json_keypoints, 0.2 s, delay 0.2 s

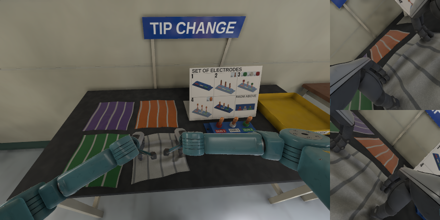R 465 -67 15, 2 0 -100, 100 7 2, 48, tips 15 -1 124, 21 60 125, 4 63 125. L 445 112 15, 3 0 -100, -100 -6 -3, 47, tips 15 1 124, 21 -61 126, 4 -61 125. Base. Head 0 43. Camera 153 0 539, 73 0 -68, 0 -100 0
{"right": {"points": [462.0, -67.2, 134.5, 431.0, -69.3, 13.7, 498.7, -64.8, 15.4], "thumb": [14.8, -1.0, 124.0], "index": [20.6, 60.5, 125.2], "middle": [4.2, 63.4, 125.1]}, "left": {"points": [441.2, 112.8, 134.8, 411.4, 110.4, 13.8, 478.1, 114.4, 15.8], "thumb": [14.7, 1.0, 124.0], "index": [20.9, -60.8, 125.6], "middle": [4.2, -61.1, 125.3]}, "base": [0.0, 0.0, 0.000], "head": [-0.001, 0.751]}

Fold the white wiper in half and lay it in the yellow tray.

{"right": {"points": [468.2, -68.2, 129.5, 448.7, -69.7, 8.6, 497.6, -66.4, 10.6], "thumb": [14.8, 2.5, 124.0], "index": [20.7, 53.4, 125.2], "middle": [4.2, 55.4, 125.1]}, "left": {"points": [447.6, 113.7, 129.9, 429.1, 112.3, 9.3, 473.9, 115.0, 10.7], "thumb": [15.4, -2.4, 124.1], "index": [20.9, -51.0, 125.9], "middle": [4.3, -53.3, 125.4]}, "base": [-0.1, 0.0, 0.000]}
